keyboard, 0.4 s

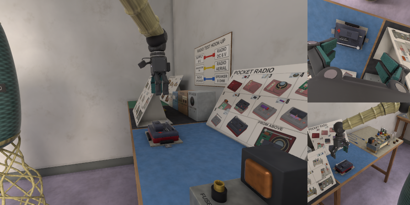R 21 63 660, 0 100 -2, -15 2 99, 112. Camera 239, -1 15 99, 100 5 0

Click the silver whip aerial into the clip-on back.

> a9 r12 s2
